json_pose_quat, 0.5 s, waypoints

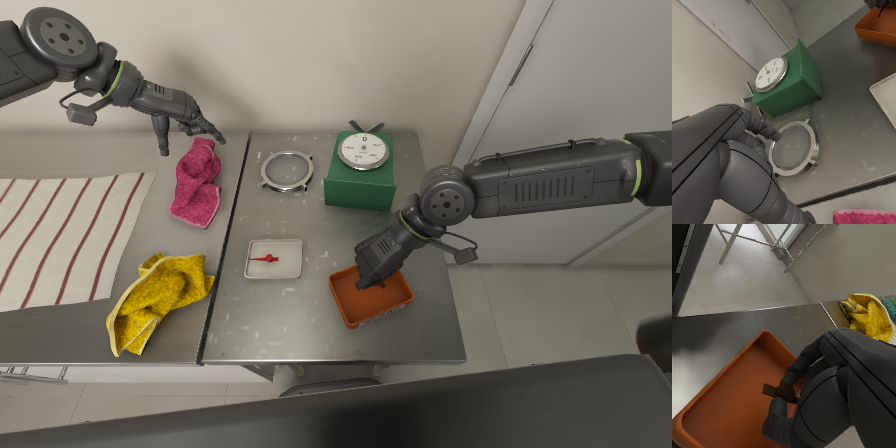R 312 -98 52, 0 0 -100, -36 93 0, 3, tips 15 27 90, 15 48 91, 5 38 53, -8 36 47, -18 35 43. L 553 199 178, 0 0 -100, -19 98 0, 61, tips 13 11 103, 13 -89 104, 5 -36 63, -8 -34 56, -18 -33 50. Base. Head -6 57. Camera 123 -7 547, 54 -6 -84, -11 -99 0
{"right": {"position": [0.312, -0.098, 0.052], "rotation": [0.002, -0.184, 0.983, 0.001], "gripper": 0.003, "thumb": [0.015, 0.027, 0.090], "index": [0.015, 0.048, 0.091], "middle": [0.005, 0.038, 0.053], "ring": [-0.008, 0.036, 0.047], "little": [-0.018, 0.035, 0.043]}, "left": {"position": [0.553, 0.199, 0.178], "rotation": [0.000, 0.095, -0.995, -0.001], "gripper": 0.061, "thumb": [0.013, 0.011, 0.103], "index": [0.013, -0.089, 0.104], "middle": [0.005, -0.036, 0.063], "ring": [-0.008, -0.034, 0.056], "little": [-0.018, -0.033, 0.050]}, "base": [0.000, 0.000, 0.000], "head": [-0.111, 0.998]}

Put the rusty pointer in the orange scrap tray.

{"right": {"position": [0.307, -0.099, 0.005], "rotation": [-0.002, -0.184, 0.983, 0.002], "gripper": 0.000, "thumb": [0.016, 0.034, 0.088], "index": [0.016, 0.042, 0.088], "ring": [-0.009, 0.035, 0.047]}, "left": {"gripper": 0.060, "thumb": [0.013, 0.010, 0.104]}, "base": [0.000, 0.000, -0.001]}
